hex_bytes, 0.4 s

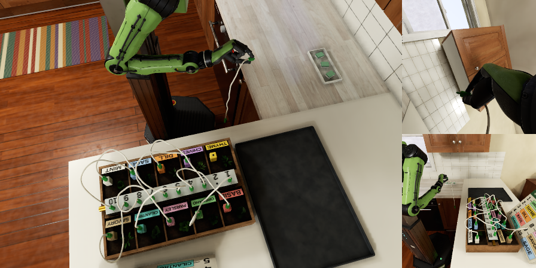R 163 767 679, 91 28 -32, 39 -84 39, 1, tips 16 35 124, 17 57 125, 6 45 63, -10 43 56. Base. Camera 1934, -2 90 43, 100 2 0

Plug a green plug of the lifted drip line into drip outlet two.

800800800800800800FF08008008008008008008008008008008008008008006BB
